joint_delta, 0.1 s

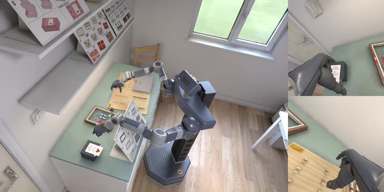R joints 85 96 -100 87 74 -49 39, 493 -522 73, 0 0 -100, 89 -46 0, 53, tips 15 0 125, 15 93 125, 7 43 74, -10 40 66, -22 39 59. L joints 13 111 -106 53 99 -55 41, 692 41 202, 1 -14 -99, -100 8 -2, 64, tips 15 7 125, 15 -101 125, 6 -44 74, -9 -40 66, -21 -40 60. Torso joints 478. Base. Camera 694 877 1422, -24 -67 -70, -96 25 9

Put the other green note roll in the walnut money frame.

R555486504462565525369500t500500500i499499500m500500500r500500499l500500500 L500499499501499502501499t501500500i500500500m500500500l500500500 T501 B500500500
